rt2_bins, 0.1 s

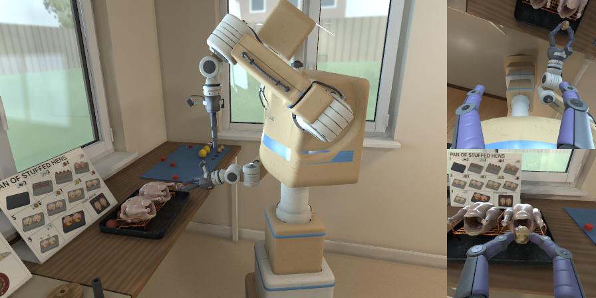R 423 -213 109, 91 -27 -31, -29 -96 -1, 25, tips 0 -21 146, 0 21 146. L 283 -21 373, 0 0 -100, 0 -100 0, 126, tips 0 75 146, 0 -74 147. Base. Camera 303 954 659, -5 -95 -32, -100 6 -3

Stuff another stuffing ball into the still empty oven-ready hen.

0 134 126 123 128 128 128 234 128 128 128 128 128 128 128 128 128 128 128 128 0 128 128 128 128 128 128 128 128 128
